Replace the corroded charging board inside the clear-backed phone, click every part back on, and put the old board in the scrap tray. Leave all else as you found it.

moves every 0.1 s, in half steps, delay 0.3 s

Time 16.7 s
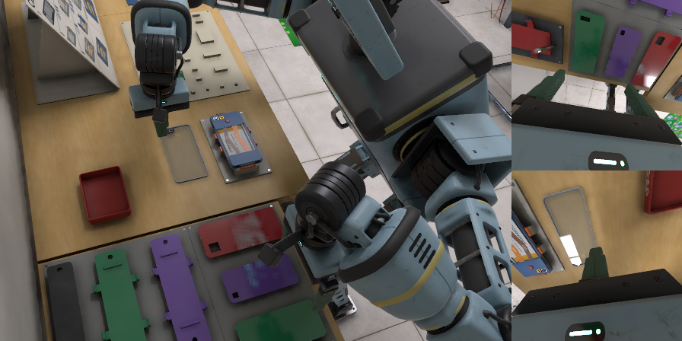C551 R474699432499600499407499462013e475653510 L536677340499600500464499593110e598652303

R585500543501500498528
R574506538
R559512531
R540512520
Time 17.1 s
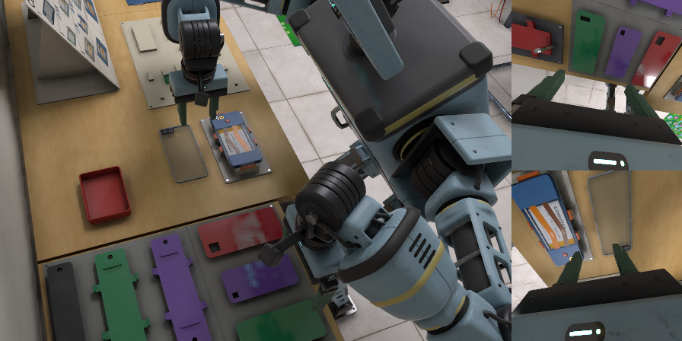C551 R493697442499600499407499463071e476652517 L536677340499600500464499593110e598652303

R521510511
R509508505
R502506501500500500500
hold
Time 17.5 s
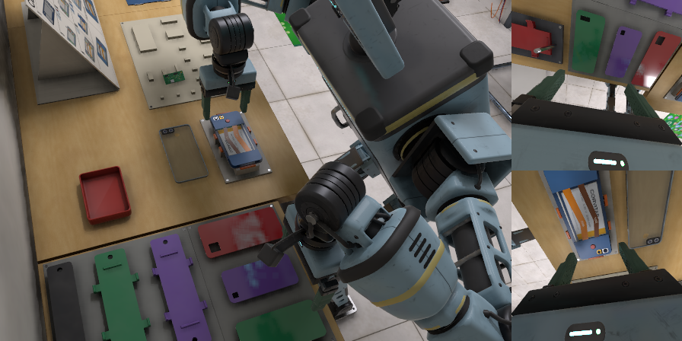C551 R504699448500600500407500463077e476653519 L536677340499600500464499593110e598652303

hold
hold
hold
hold
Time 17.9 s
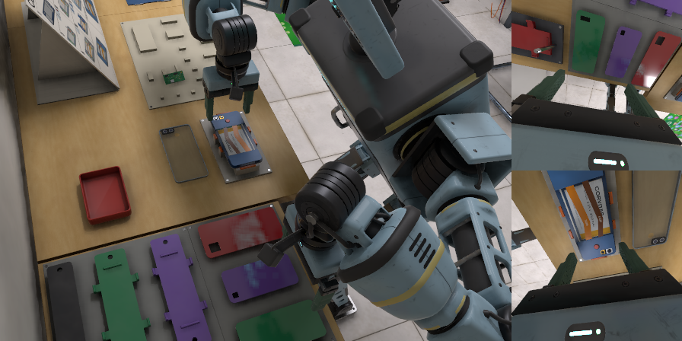C551 R505700448500600500407500463077e476653519 L536677340499600500464499593110e598652303

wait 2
R500512500
R500524500502498501500
R502526501
R500520500
R499512502
R499506502
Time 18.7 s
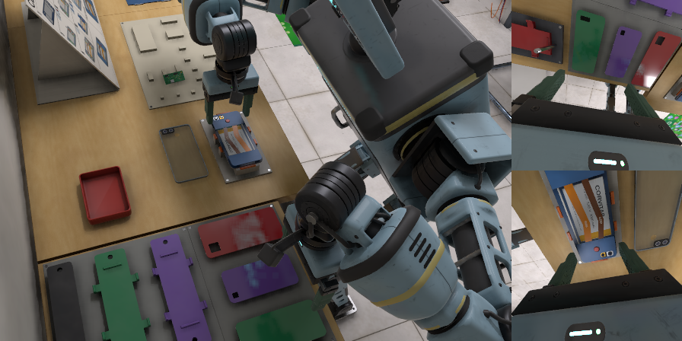C551 R505705448500600501408500462077e476655519 L536677340499600500464499593110e598652303

R500502500
hold
R501500498500500500486
R500500500
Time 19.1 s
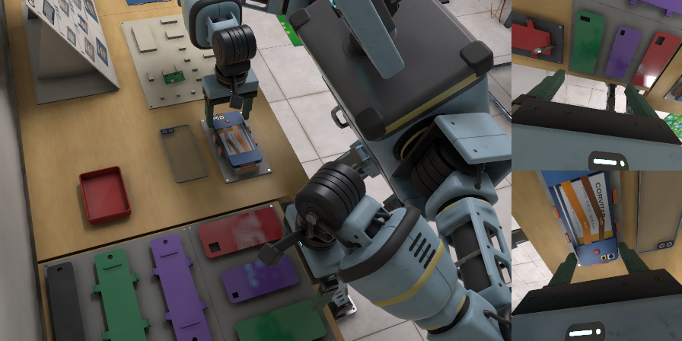C551 R505706448500600500407500462077e476656519 L536677340499600500464499593110e598652303

hold
hold
R500500500500498500500
R500500500500494500500
R500500500500492500500
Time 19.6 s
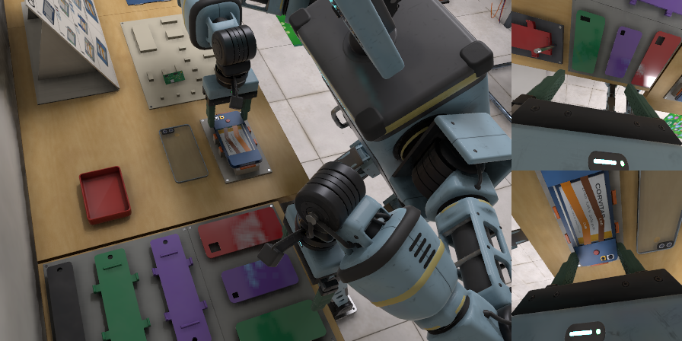C551 R505706448500600500408500462070e476656519 L536677340499600500464499593110e598652303

R502498501500492500500
R502496501
R502494501e500492500
R500494500500500500500e501486503
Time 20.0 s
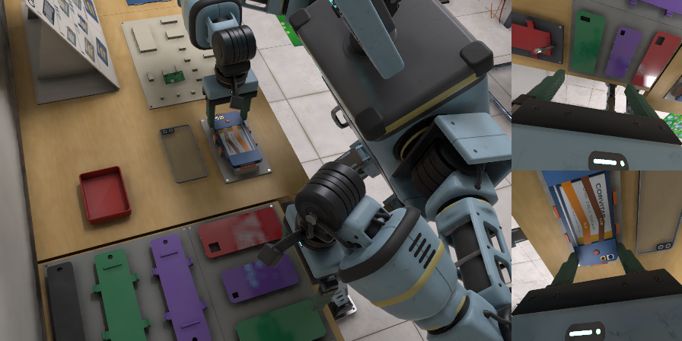C551 R504706448500600500408500460070e476657519 L536677340499600500464499593110e598652303

R498492499500504500500e501490503
R498494499500508500500
hold
hold
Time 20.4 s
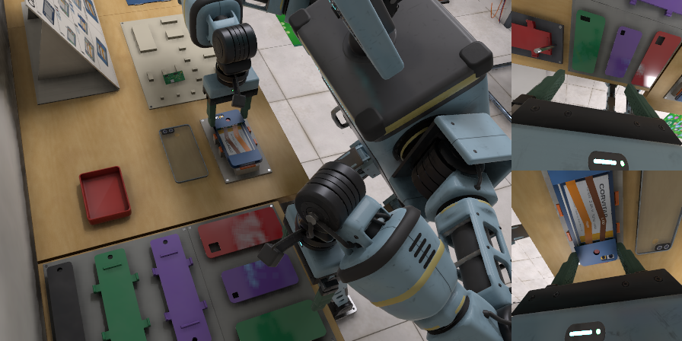C551 R505704448500600500409500459070e476654519 L536677340499600500464499593110e598651303

hold
R499490502
R497482508
R492480525500502500500
R485484544
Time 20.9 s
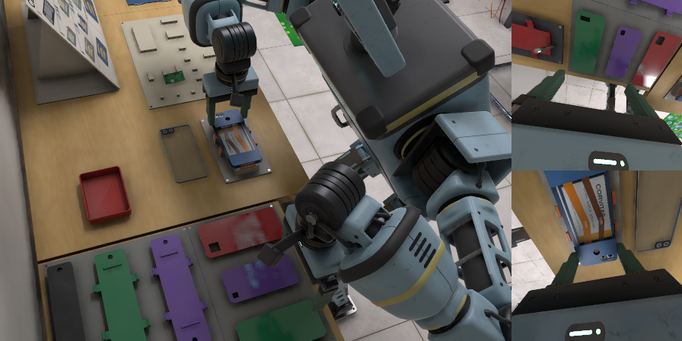C551 R505704448500600501408500461070e476654519 L536677340499600500464499593110e598651303

R478506560
R473530567500502500500
R478546554
R487550532
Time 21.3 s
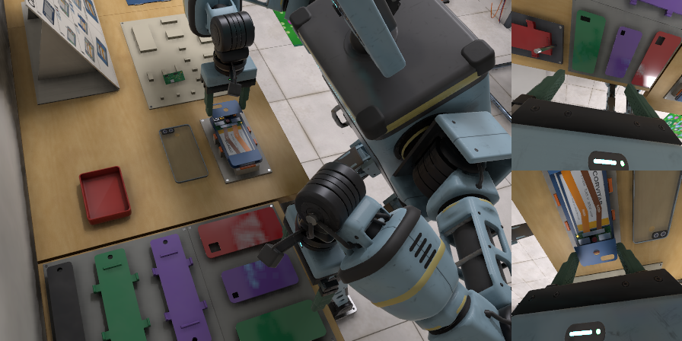C551 R501701457499600500408500462070e479654530 L536677340499600500464499593110e598651303

R495540515
R498528506500502500500e504508506
R500516500
R500508500
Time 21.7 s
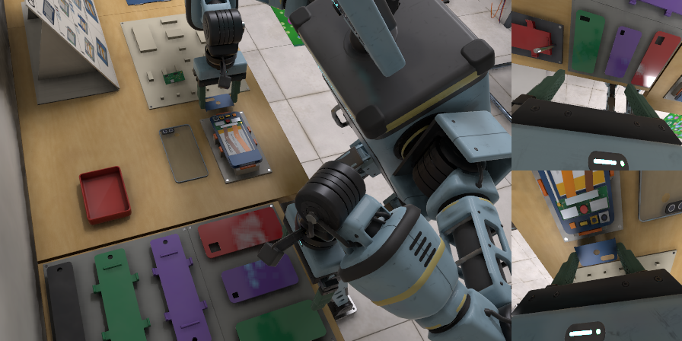C551 R498711465500600500407500463070e483661540 L536677340499600500464499593110e598651303

R500504500
hold
hold
R500502500500500500514
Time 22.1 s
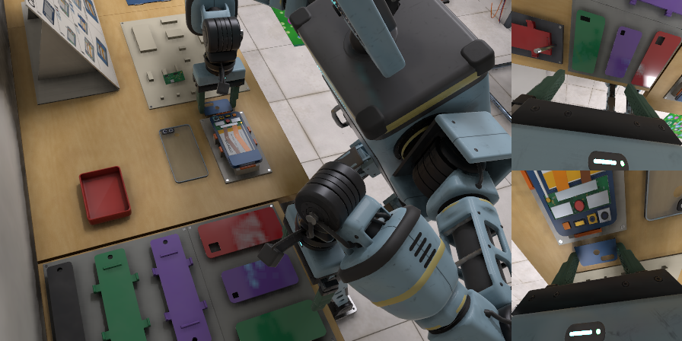C551 R498713465500600500407500463070e483661540 L536677340499600500464499593110e598652303

R500500500500500500507
hold
R500496500
R501486498
R502474494
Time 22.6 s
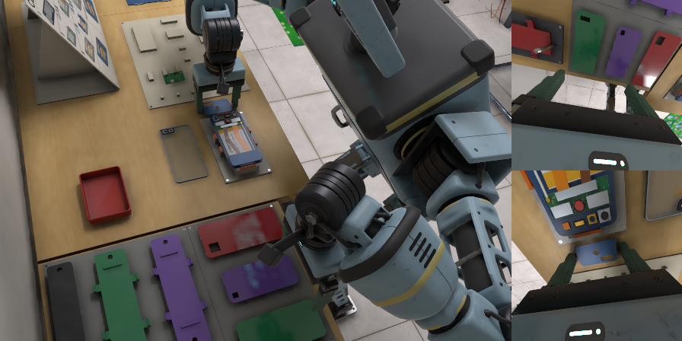C551 R498713465500600500407500463077e483661540 L536677340499600500464499593110e598652303

R509462480
R515454463
R525456439500498500500
R533462420e470468401
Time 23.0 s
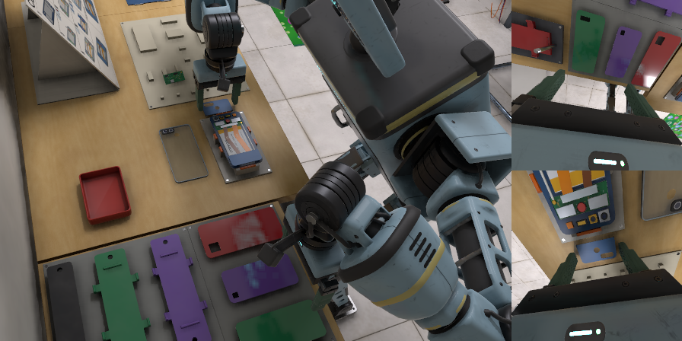C551 R499708463500600500407500463077e482658538 L536677340499600500464500593110e598652303

R536472411e475468392
R538478407e483472389
R538488405
R537496409500498500500
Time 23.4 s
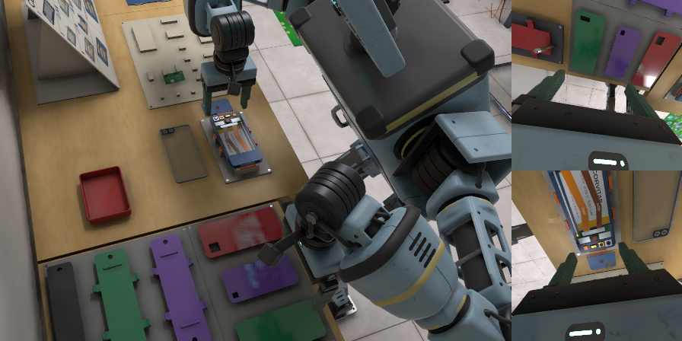C551 R506699445500600500407500463077e476652518 L536677340499600500464500593110e598651303

R531504420
R527508433
R519510458
R510510478
